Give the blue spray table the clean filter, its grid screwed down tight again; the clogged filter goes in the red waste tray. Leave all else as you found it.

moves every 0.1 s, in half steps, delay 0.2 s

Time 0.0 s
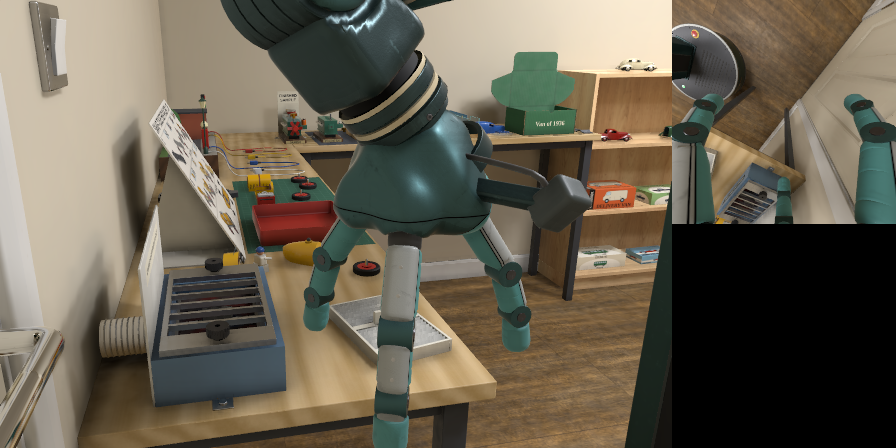C518 R511555337500600500404500471148t500416653i573542653m427542653e541476374

hold
R483500510500518500500t500506500i495497500m505497500
R457500526500546500500t500512500i490494500m510494500
R438500537500562500500t500511500i490494500m510494500
R435500539500566500500t500509500i491495500m509495500
R436502541500566500500t500506500i491495500m509495500e477540551
R437500543500566500500t500505500i491495500m509495500e478548555
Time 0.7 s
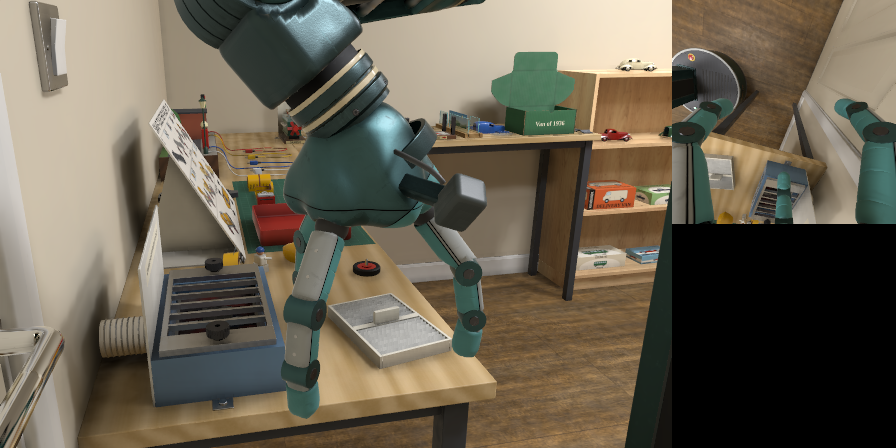C518 R498555345500600500401500517123t500430653i560535653m440535653e535481383

R438500547500566500500t500505500i491495500m509495500e483548556
R437498550498568501500t500507500i491495500m509495500e485546555
R457500540498560501500t500508500i491495500m509495500
R500502514500538500500t500508500i490494500m510494500
R535502494500520500500t500508500i490494500m510494500
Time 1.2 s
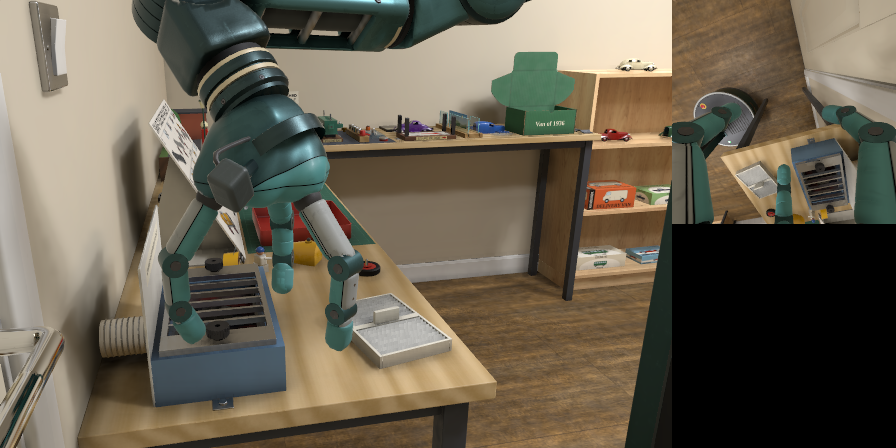C518 R485555356500600500425500566098t500439653i548528653m452528653e531494397

R559500480501518502500t500508500i490494500m510494500
R577500474501526502500t500508500i489494500m511494500
R591498472500530500500t500509500i489494500m511494500
R600498471499534498500t500512500i489494500m511494500
R604500470500534500500t500512500i495497500m505497500
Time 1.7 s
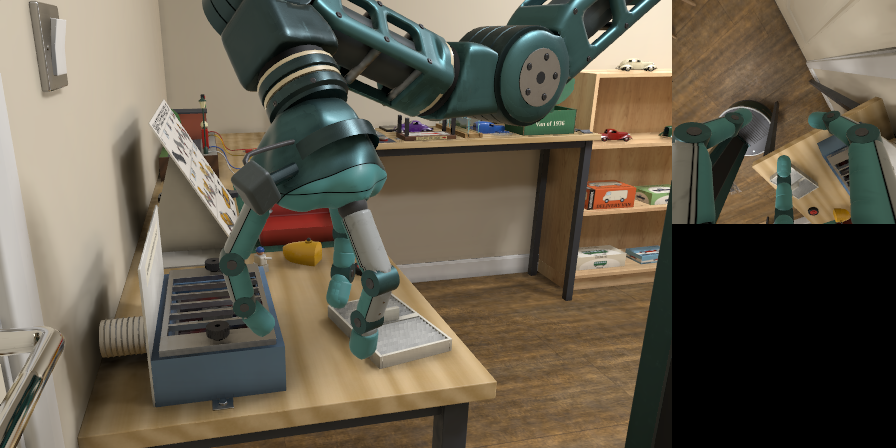C518 R502555351500600500442500582066t500452653i532519653m468519653e546518398

R604504467500532500500t500513499i495497499m505497499
R604508467500526500500t500513499
R603518468500518500500t500507498i488493496m512493496
R598530469t500501500i499500500m501500500
R595540471499496498500t500501500i500500501m500500501
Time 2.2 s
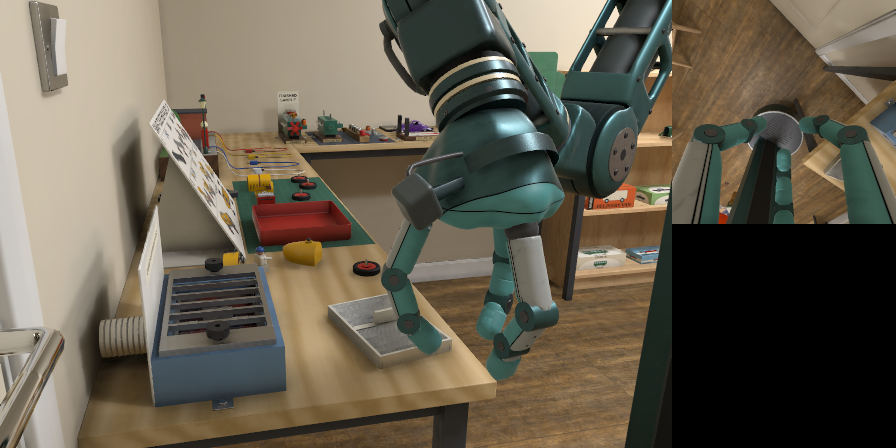C518 R530557343499600500465500594038t500471652i523513652m477513652e566534397

R591548472499486498500t500513496i488493494m512493494
R591556472500478500500t500500501i502501501m498501501
R589558473500476500500t500499501
R587558474499476498500
R586558473499476498500
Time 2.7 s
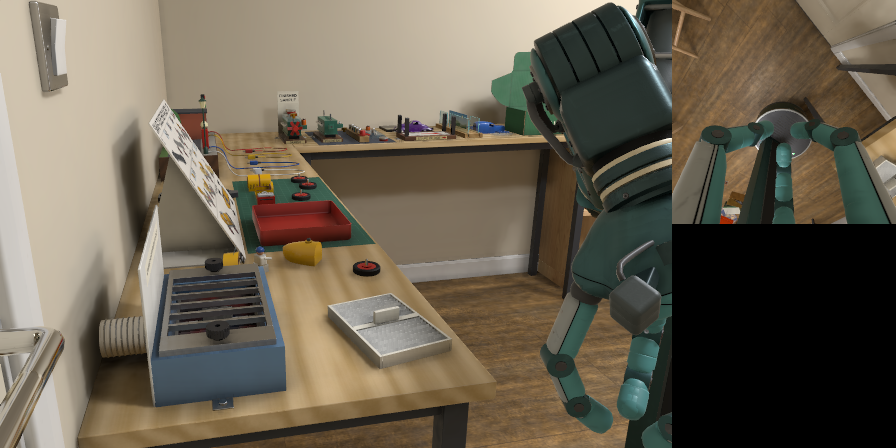C518 R555571335499600500453499588032t500473652i520512651m480512651e581542399

R585558474500474500500
R580554477500476500500
R563542482499482498500
R542528487499488498500
R520512493
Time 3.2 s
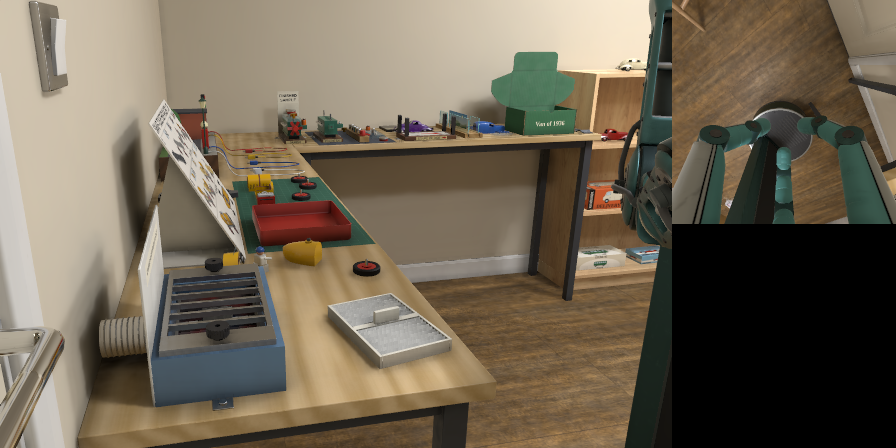C518 R576585329499600500435499576038t500473652i524514653m476514653e590544401

hold
hold
hold
hold
R500498500
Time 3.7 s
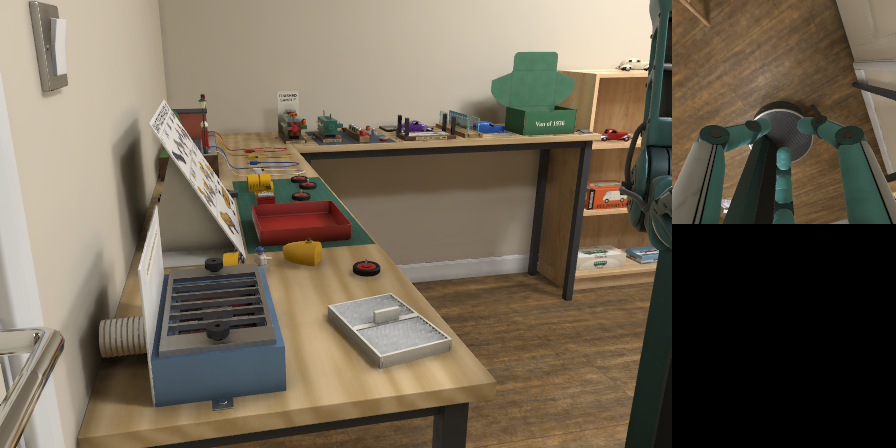C518 R579587328500600500434500575038t500473652i524514653m476514653e591544401

R500488500e500486500
R500470500e500468500
R500456500e499456498
R500448500e499456498
R500448500e498458497
R500456500e499458498
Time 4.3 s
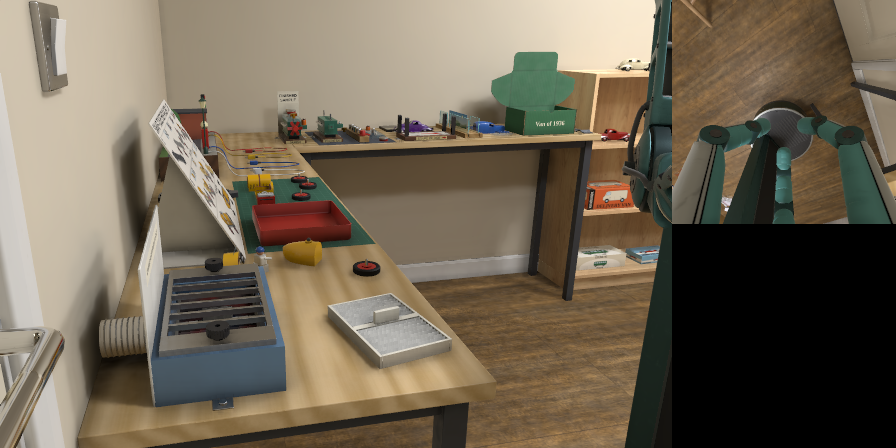C518 R579578328500600500434500575038t500473652i524514653m476514653e591537401

R498460501e500458500
R498460501e500458500
R501466502e501460502
R501480502e501468502
hold
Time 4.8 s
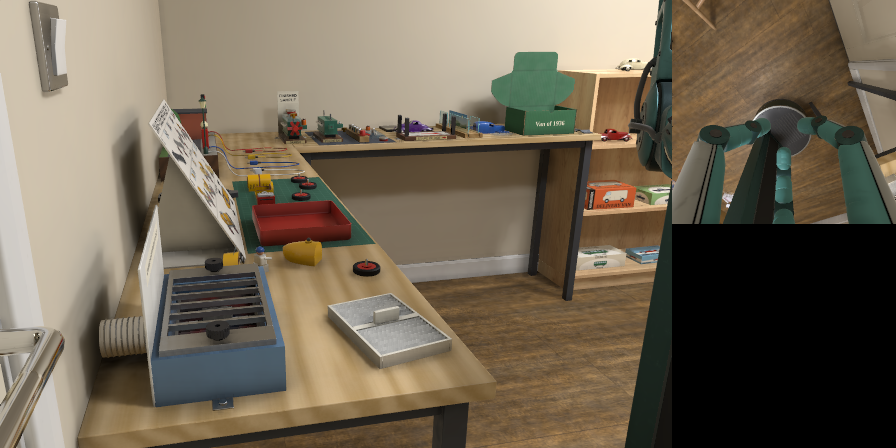C518 R579567328500600500434500575038t500473652i524514653m476514653e591525401

hold
hold
hold
hold
B500500499
B500500494
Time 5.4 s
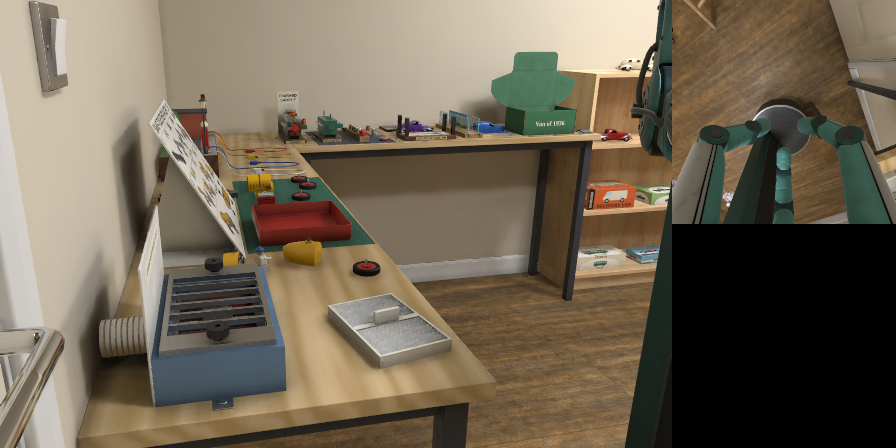C518 R579566328500600500434500575038t500473652i524514653m476514653e591523401

B500500488
B500500481
B500500474
B500500468
B500500462
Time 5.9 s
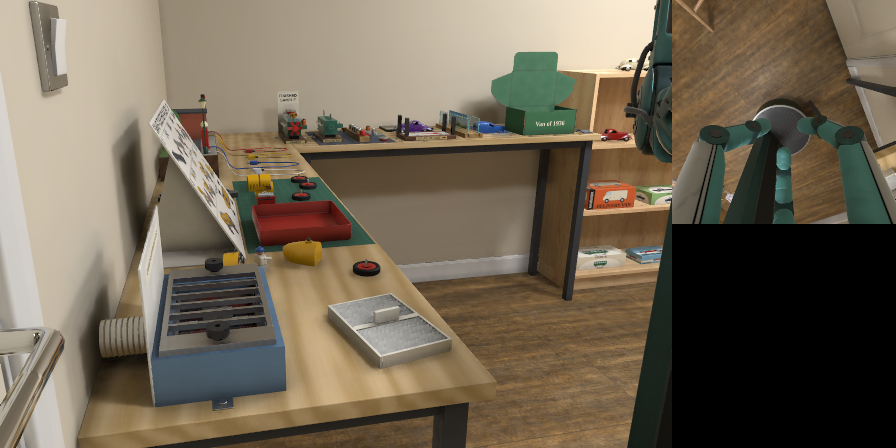C518 R573566330500600500438500578038t500473652i524514653m476514653e589523403

R498498501 B500500457
B500500451
B500500447
B500500441
B500500437
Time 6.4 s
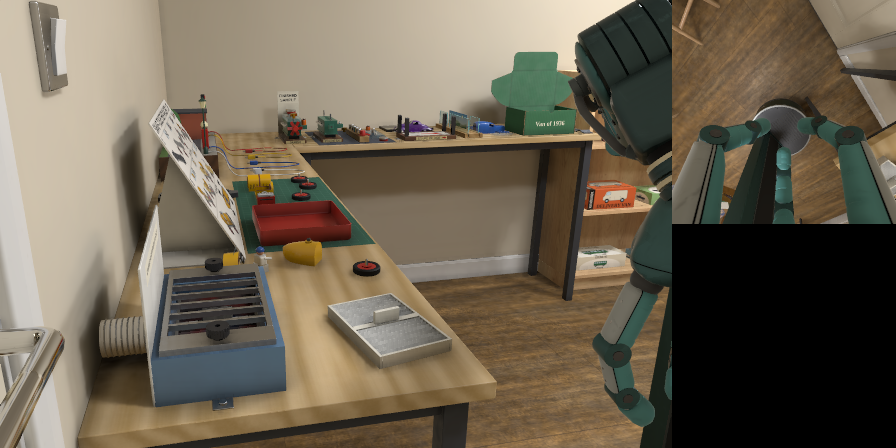C518 R556566340500600500452500588038t500473652i524514653m476514653e584523409

B500500432
R498500501 B500500429
B500500426
B500500422
B500500420
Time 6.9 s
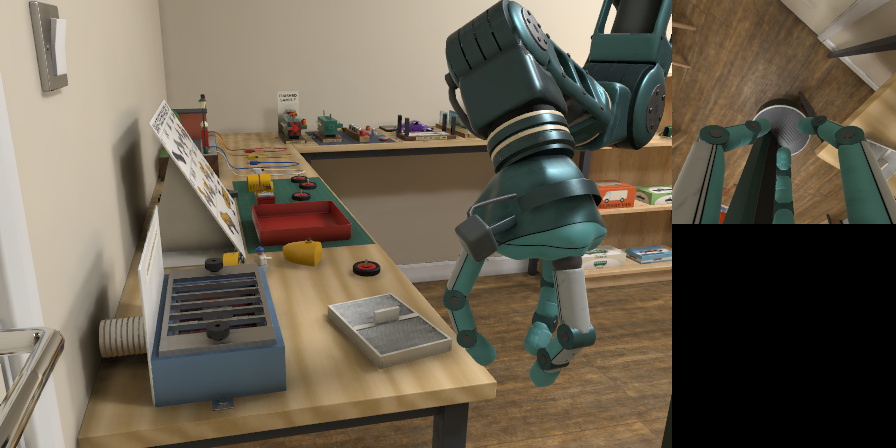C518 R533566361500600500476500597038t500473652i524514653m476514653e578523420

B500500417
B500500416
B500500414
B500500414
B500500414
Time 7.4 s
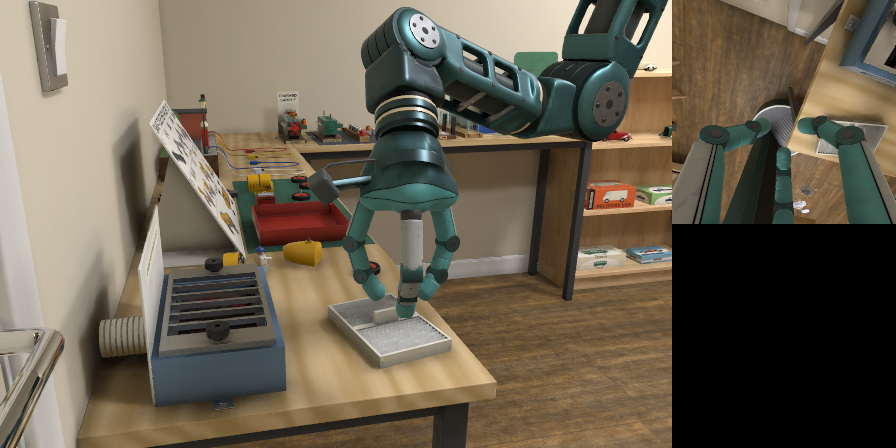C518 R514566392500600500507500600038t500473652i524514653m476514653e574523434

B500500414
B500500416
B500500417
B500500418
B500500420
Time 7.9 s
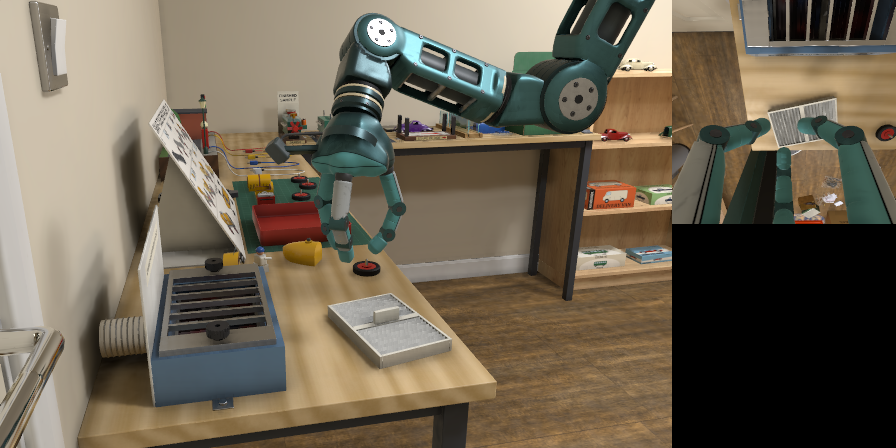C518 R505566429500600500538500593038t500473652i524514653m476514653e576523450

B500500424
B500500428
B500500431
B500500435
B500500439
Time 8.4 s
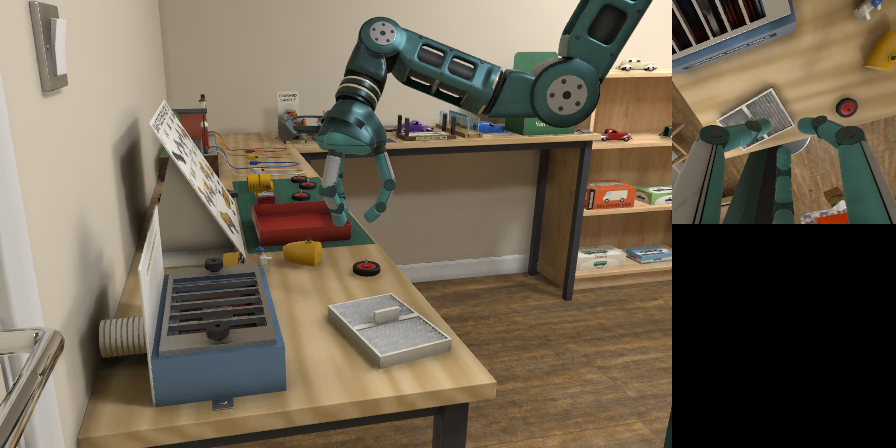C518 R507566463500600500562500578038t500473652i524514653m476514653e581523463

B500500444
B500500449
R499500498 B500500455
B500500461
B500500467
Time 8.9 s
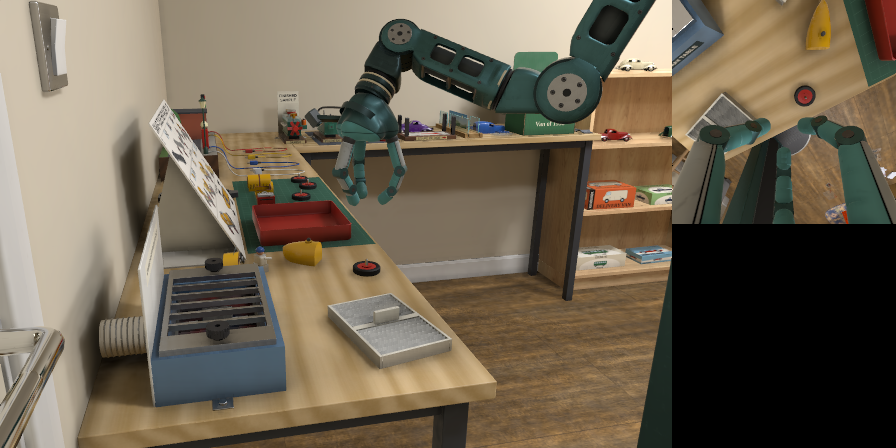C518 R515566486500600500577500564038t500473652i524514653m476514653e587523471

B500500473
B500500479
B500500485
R500500497 B500500491
B501500498
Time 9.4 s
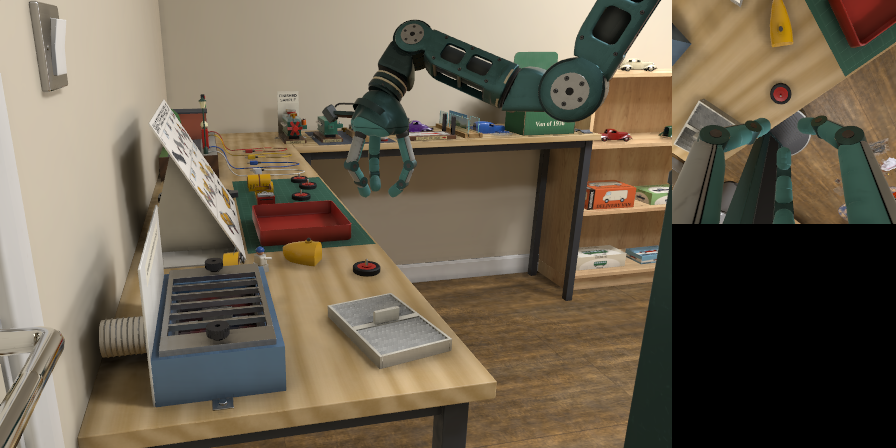C518 R520566496500600500583500556038t500473652i524514653m476514653e590523474

B503500505
B506500513
B511500520
B515500527
B519501534
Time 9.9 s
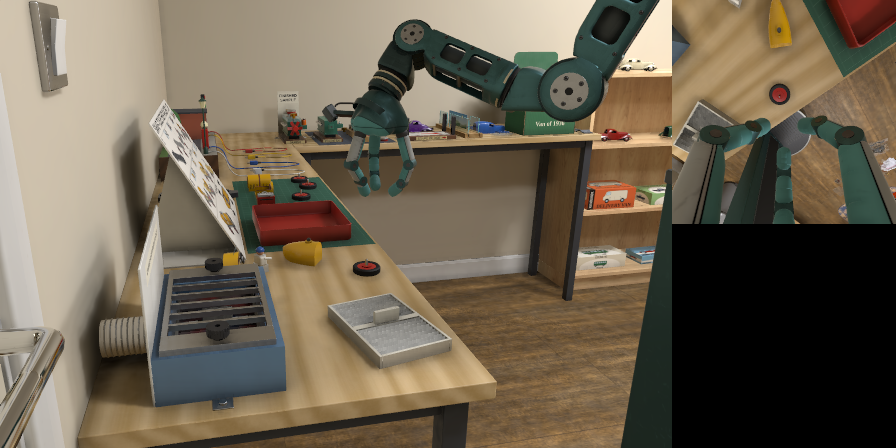C518 R518566495500600500581500558038t500473652i524514653m476514653e589523475

R498500501 B522501540
R497500500 B526501545
B530501551
B533502558
B535502562
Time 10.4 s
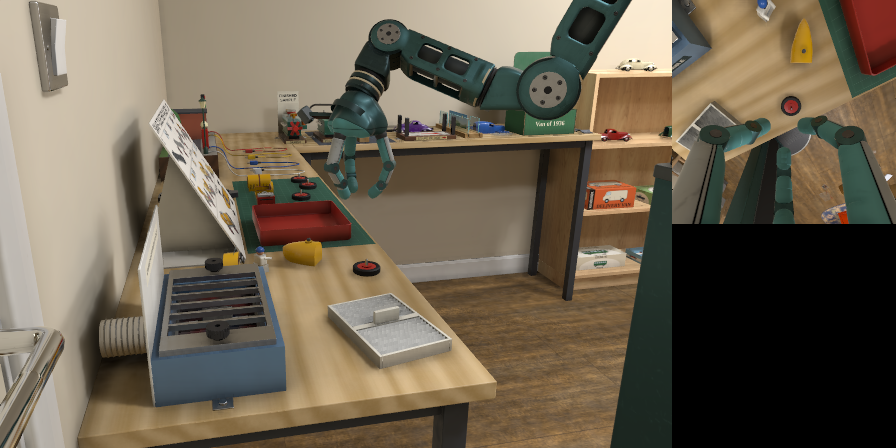C518 R507566490500600500571500570038t500473652i524514653m476514653e580523482

B538502566
B540503570
R499500498 B542503575
B544503576
B546503579
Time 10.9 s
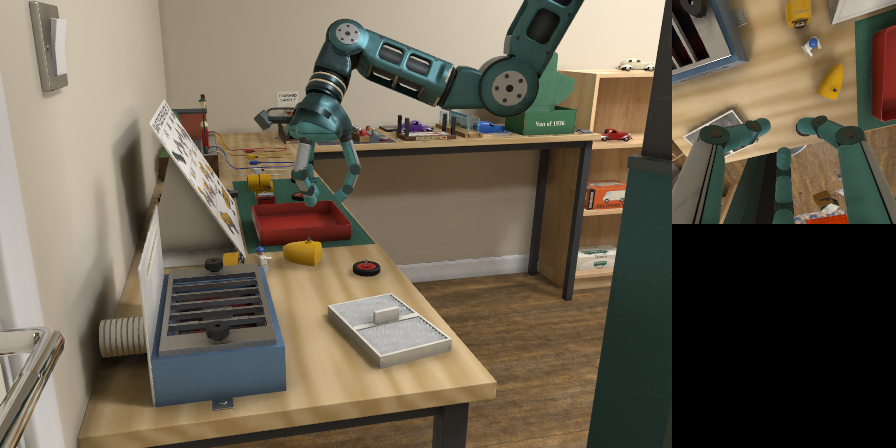C518 R492566479500600500551500586038t500473652i524514653m476514653e565523490

B547504582
B547504584
B548504584
B548504582
B548504583
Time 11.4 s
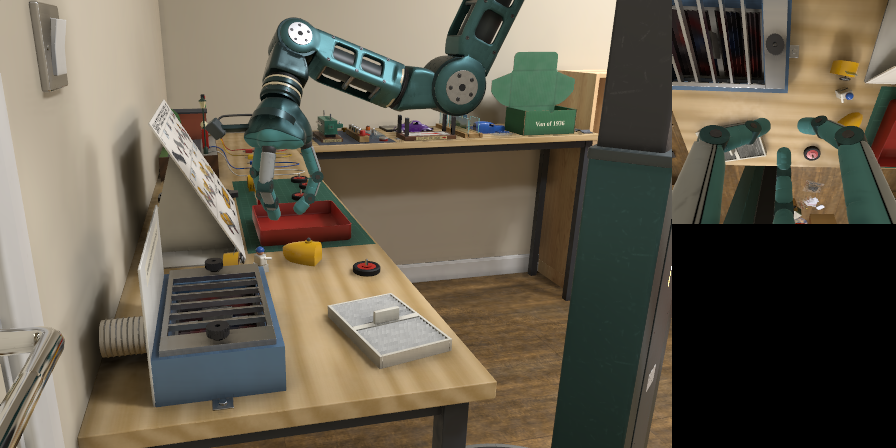C518 R477566461500600500522500598038t500473652i524514653m476514653e544523493

B547504582
B546504580
B545504578
B543504575
B542504571
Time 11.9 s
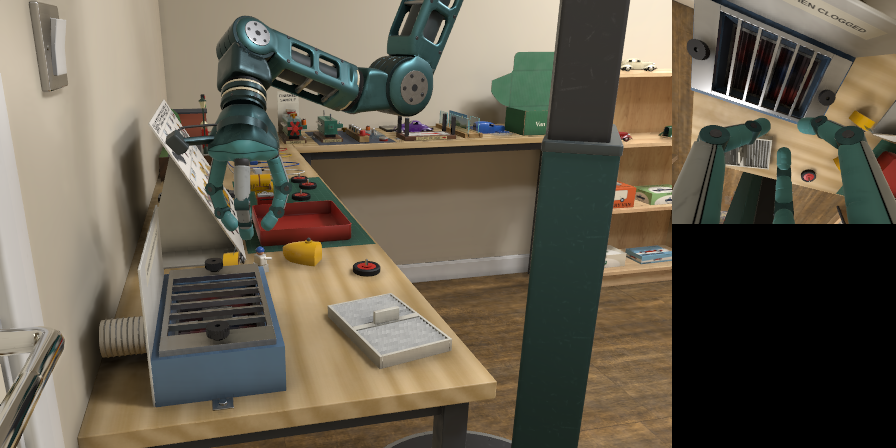C518 R469566439500600500491500600038t500473652i524514653m476514653e522523490

B539503566
B537503562
B534503559
B531502554
R500500500 B528502547
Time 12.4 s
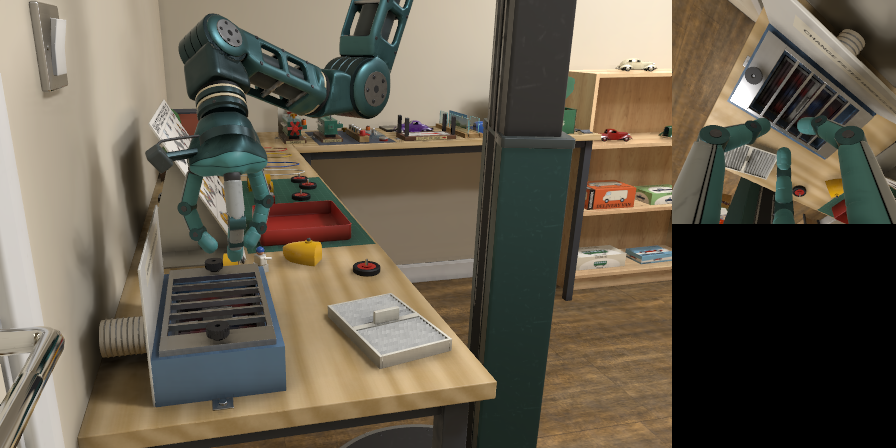C518 R468566419500600500465500594038t500473652i524514653m476514653e506523483

B525502541
B521502536
B517501529
B513501522
B510501516
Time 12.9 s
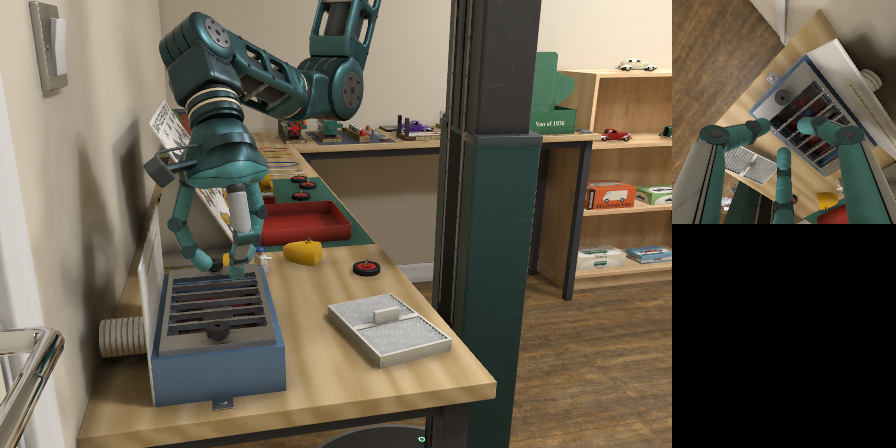C518 R469566408500600500451500587038t500473652i524514653m476514653e497523477

R501500502 B505501510
hold
hold
R501498502
hold
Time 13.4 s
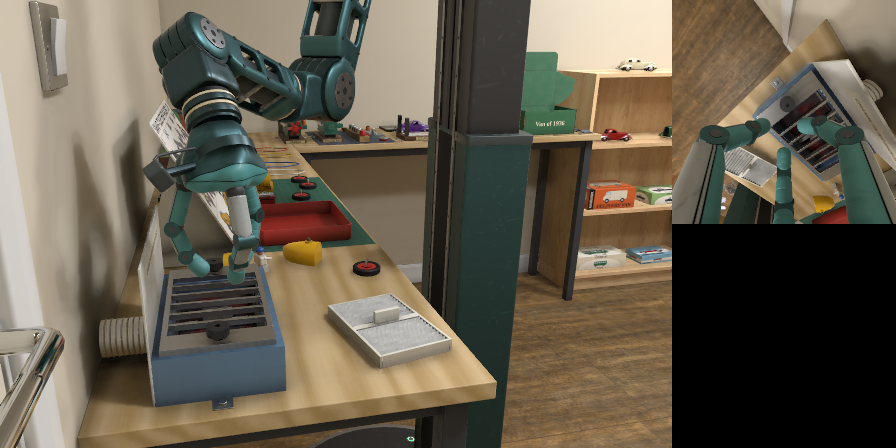C518 R469566406500600500449500586038t500473652i524514653m476514653e495523475

hold
hold
hold
hold
R502512496 B500500500
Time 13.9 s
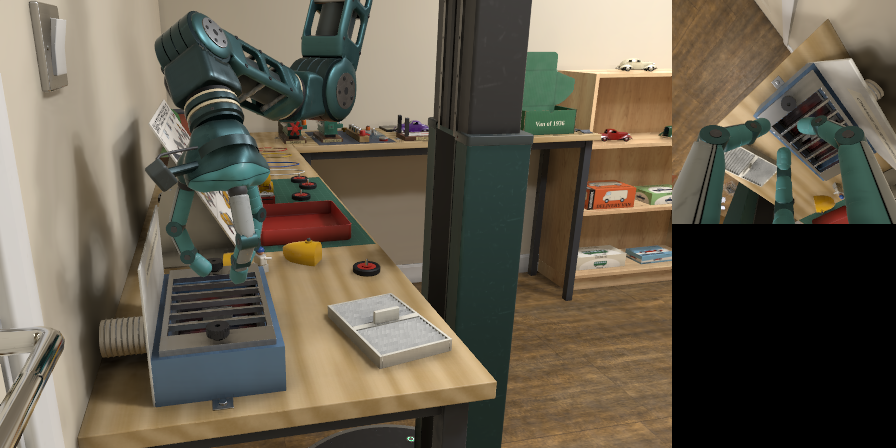C518 R470566406500600500449500586038t500473652i524514653m476514653e495523475

R504526492500498500500
R504530492
R504526492
R502516496
hold
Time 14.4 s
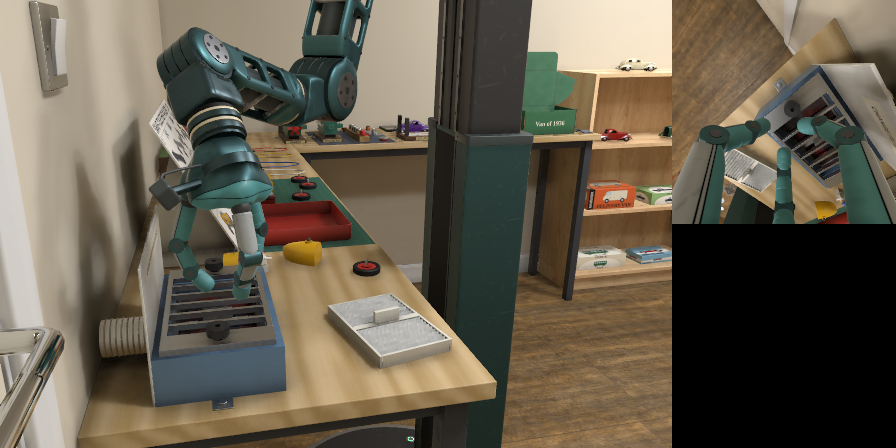C518 R471572404500600500448500585038t500473652i524514653m476514653e496523475

hold
hold
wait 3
R493506497500518500500
R486514498500538500500
R483524497500552500500
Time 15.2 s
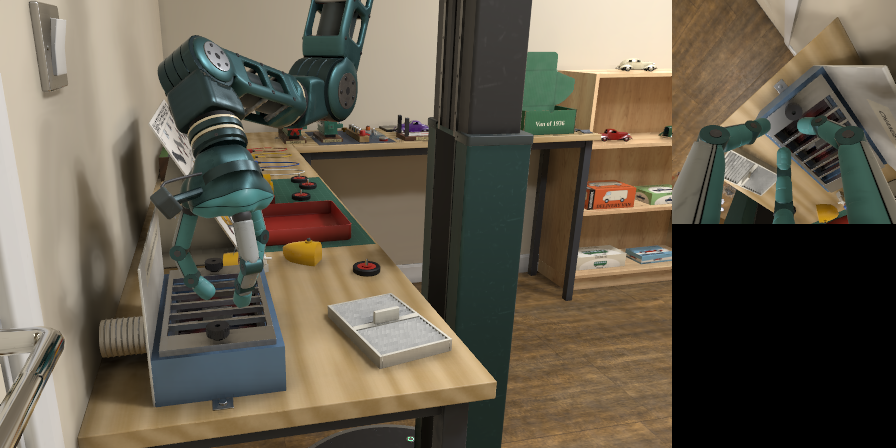C518 R470573404500600500452500588038t500473652i524514653m476514653e496524475

R480530497500556500500
R486534498500542500500
R492534499500522500500
R497530500
R500524500
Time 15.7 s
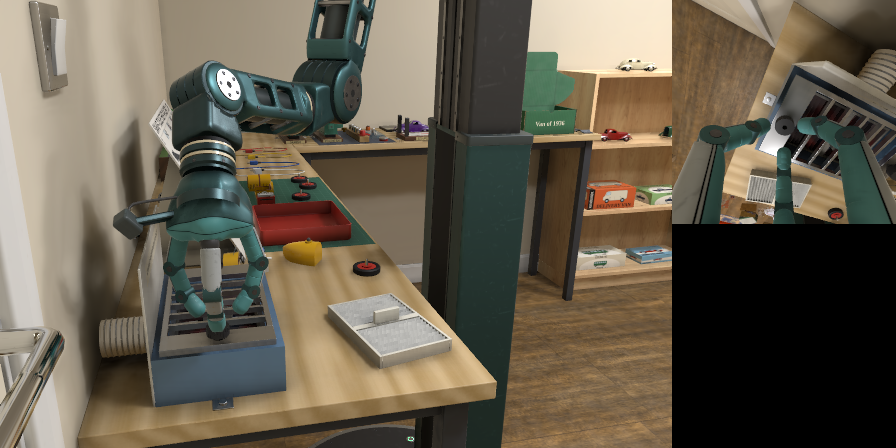C518 R466581403501600501489500599038t500473652i524514653m476514653e498525477

R500514500
hold
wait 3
Rt500505501i495497500m505497500
Rt500510501i490494500m510494500
Rt500512500i489494500m511494500
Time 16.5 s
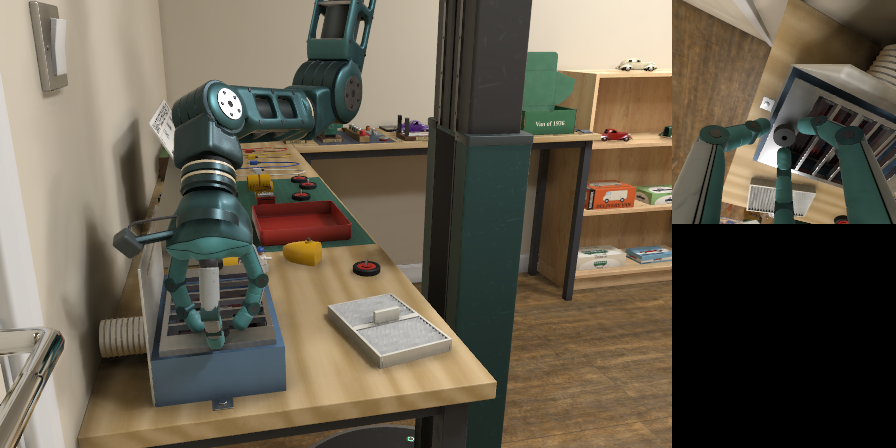C518 R466584403500600500490500599038t500473652i524514653m476514653e498525477

Rt500505498i493496497m507496497
Rt500517491i479488487m520488487
Rt500525485i469482476m530483477
Rt500525485m530483478
Rt500525485i469482476m531482476
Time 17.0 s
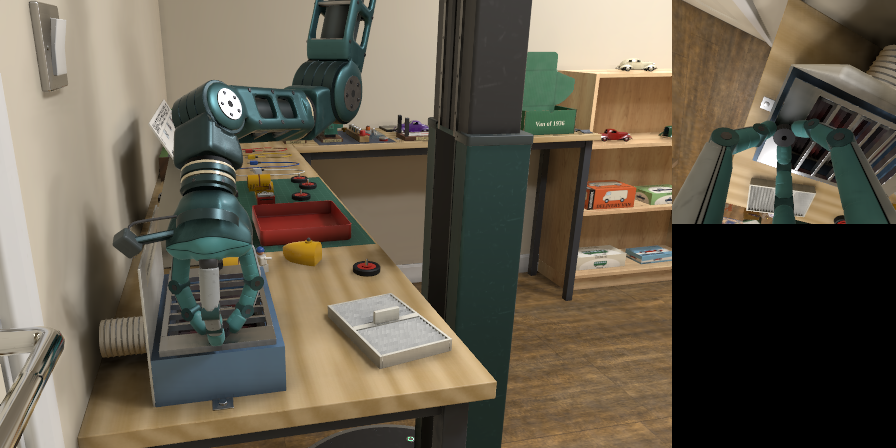C518 R466584403500600500490500599019t500482652i516509652m485509652e498525477

hold
hold
R501496502498478501500t500529481i464479469m536479469
R501496502498452501500t500532478i461478464m539477463
R501498502500424500500t500534476i460477462m541477461
R500496503500402500500t500531479i462478466m539478465
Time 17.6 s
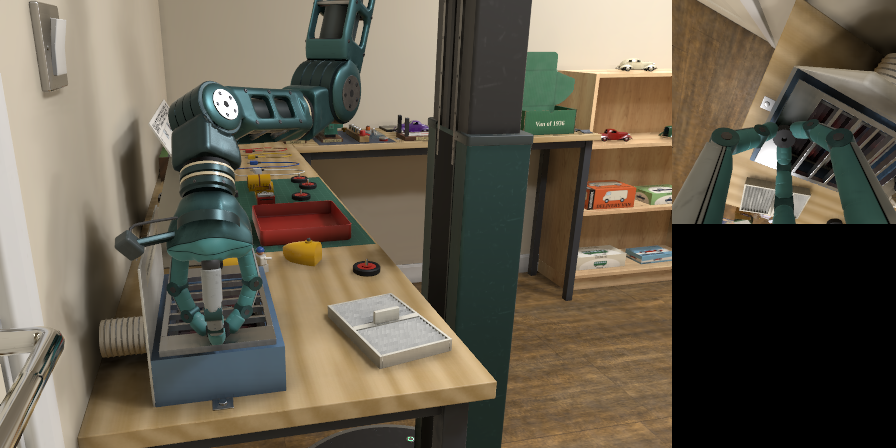C518 R466584403500600500473500596018t500483651i515509651m485509652e496524476

R500496503500392500500t500526484i467481474m534480473
R500496503500392500500t500529482i465480470m536479469
R498496501500392500500t500532479i461478465m539477464
R498496501500390500500t500533477i460477462m541476461
R498496501500390500500
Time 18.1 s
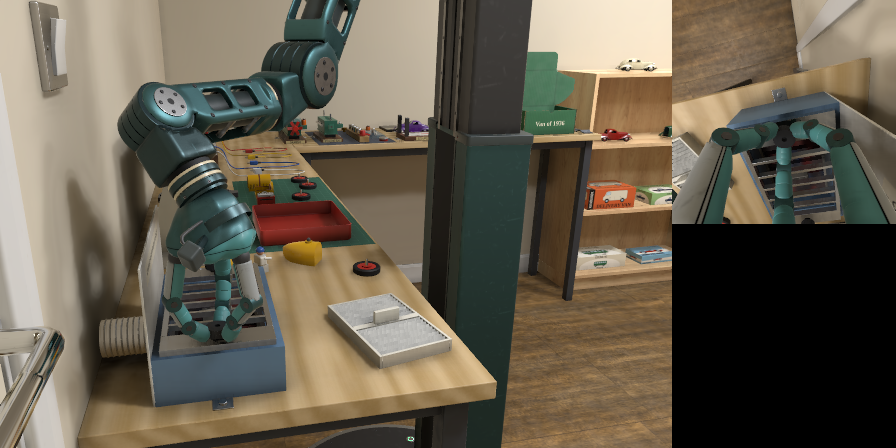C518 R466584403500600500406500533017t500483651i515508651m485509652e486515463

R498496501502390499500
R498496501500392500500
R497496500500392500500
R497496500500392503500
R498496501497390502500
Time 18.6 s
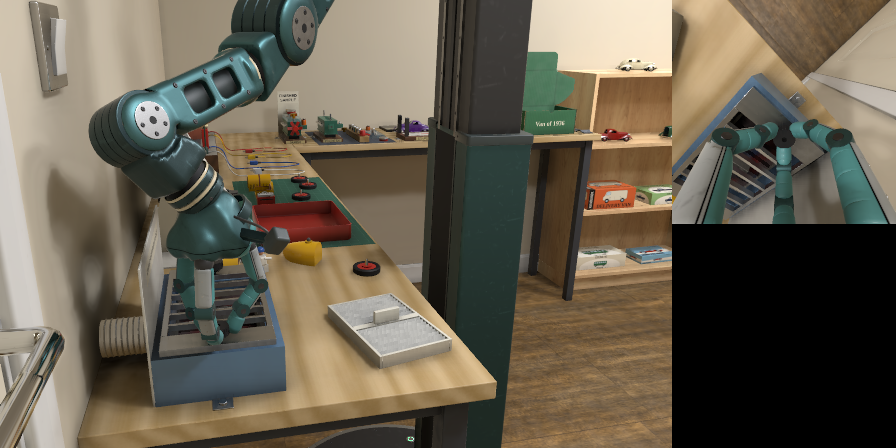C518 R466584403500600500429500429017t500483651i515508651m485509652e481497444

R499496498500390500500
R499496498503390500500
R499496498501392502500
R499496498500390500500
R499496498498390501500
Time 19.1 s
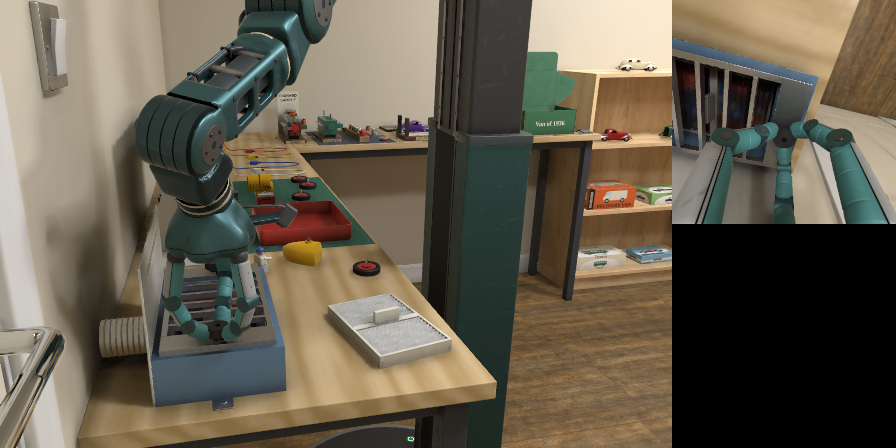C518 R466584403501600500523500403017t500484651i515508651m485509652e490500442

R500496497498392501500
R500496497500392503500
R500496497501390502500
R502496499500390500500
R502496499497392500500
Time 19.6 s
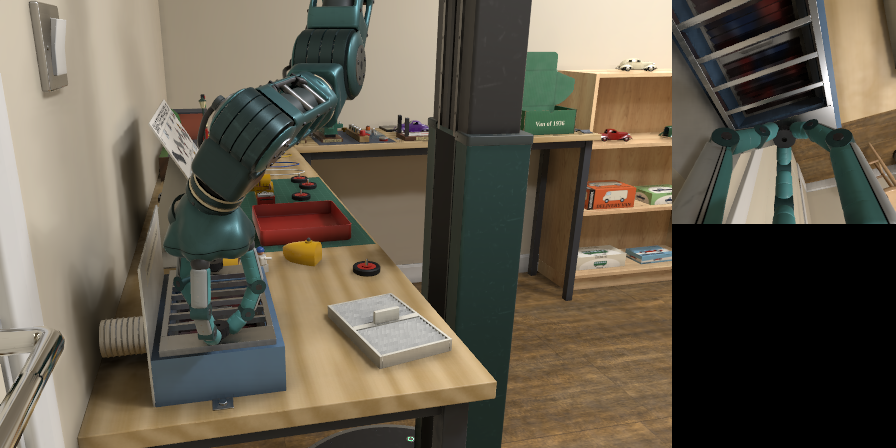C518 R466584403500600501591500459017t500484651i515508651m485509652e500516458

R502496499497392500500
R502496499498392501500
R503496500498394501500
R503496500498400501500
R502496499498434501500
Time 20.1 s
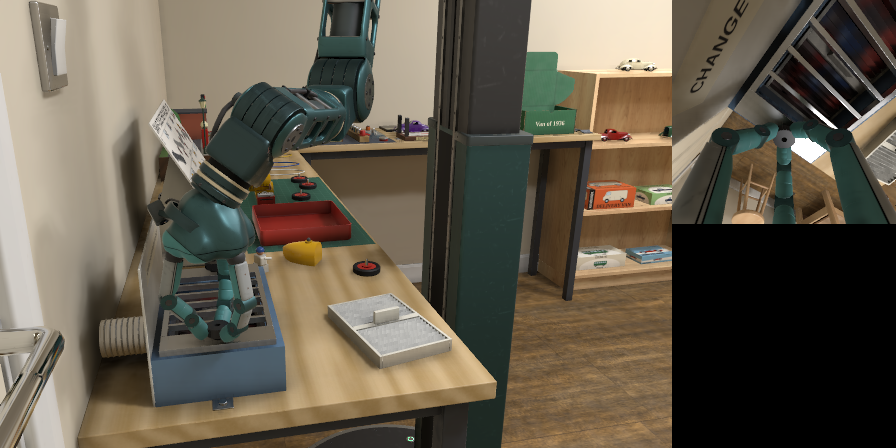C518 R466584403500600500583500555017t500484651i515508651m485509652e503525475

R500494500500474500500
Rt500528482i463480469m537478467
Rt500526484i466482472m535480470
Rt500523487i469484477m531482476
R503496500t500509496i487493493m513492493
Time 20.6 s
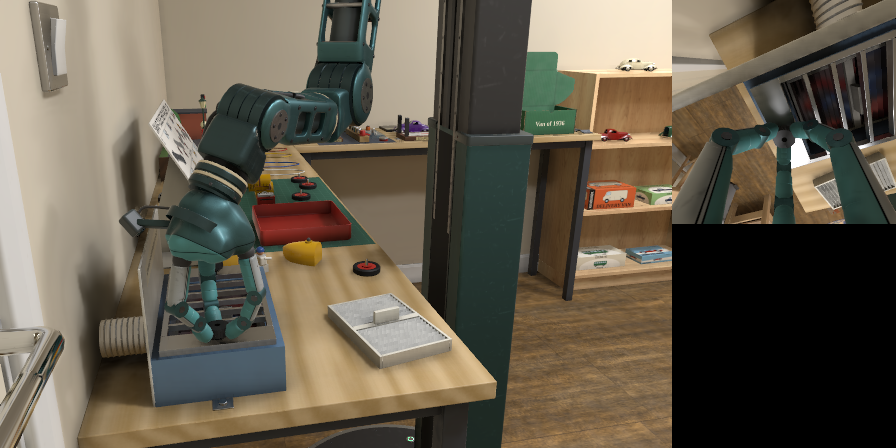C518 R466584403500600500564500577018t500483651i515509652m485509652e503526478

R503496500498502501500t500499500i499500500m500500501
R503496500500504500500i501500500m499500500
R501496502500512500500t500499499i501500499m499501499
R501496502502544499500t500499499i501500499m499501499
R501498502502580499500t500496499i504502499m496502499
R500500500500602500500t500492500i506504500m494503500
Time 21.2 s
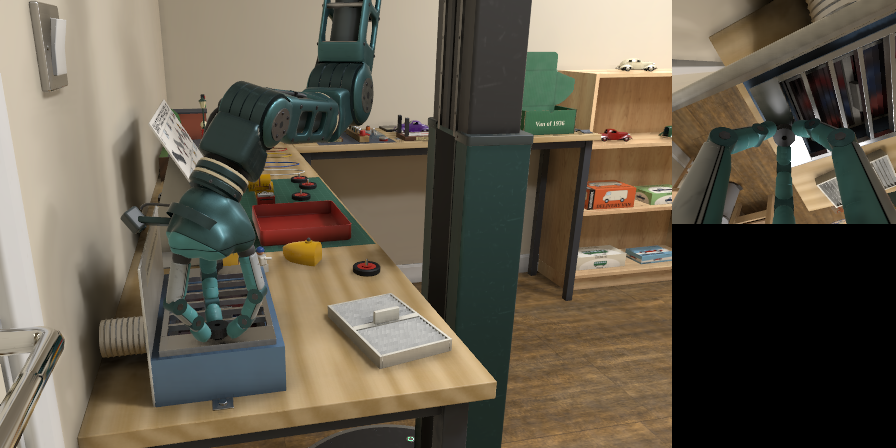C518 R466583403500600500570500571023t500480652i517510652m482510652e503525477

R500500500500610500500t500494501
R502500499500614500500m497502501
R500500497501614502500t500499501
R499500498503614500500
R499498498502614499500
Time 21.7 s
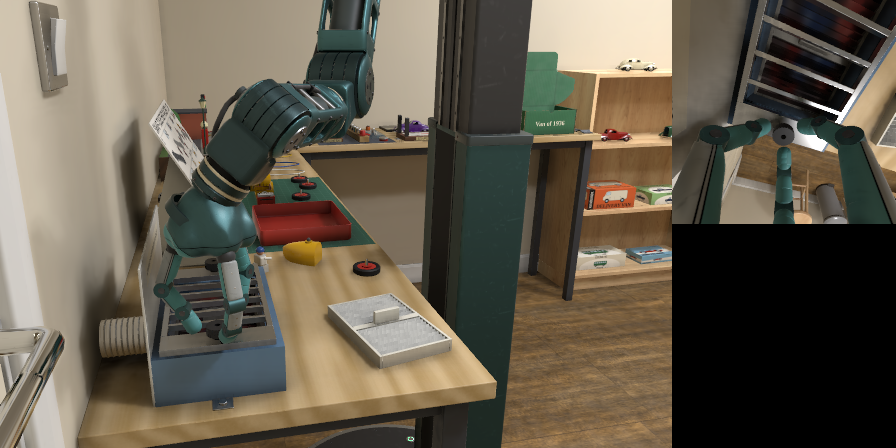C518 R466583403500600500598500483037t500473652i523514652m477513652e501518461

R500498500500614500500
R498500501500614500500
R498500501500614500500
R498498501500614500500
R498498501499612498500
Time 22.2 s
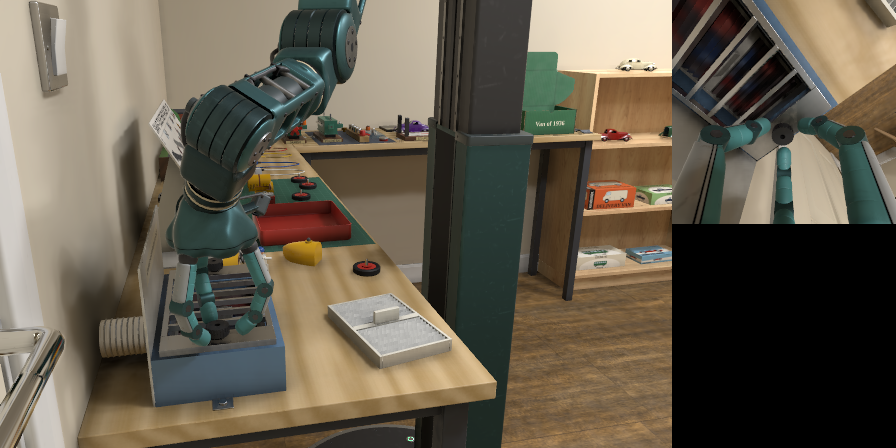C518 R466583403500600500532500405038t500473652i524514652m476514653e491502444

R500500503499614498500
R500500503499614498500
R498500501502614499500
R498500501502612499500
R498500501499614498500
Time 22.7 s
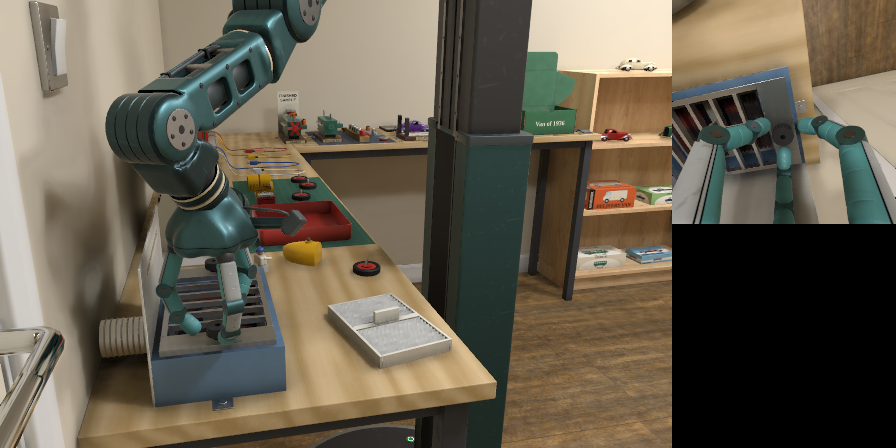C518 R466583403500600499433499426038t500473652i524514652m476514653e481498444

R502502503499614498500
R502500503499614498500
R501502502500614500500
R501504502500612500500
R501502502499580498500
